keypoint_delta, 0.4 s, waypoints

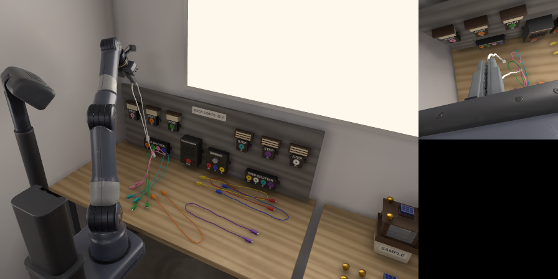R -340 498 1434, 23 81 54, 92 0 -39, 2. Base. Camera 1037, 2 49 87, 100 -4 0

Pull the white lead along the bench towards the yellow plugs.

R455503516494490514487490521
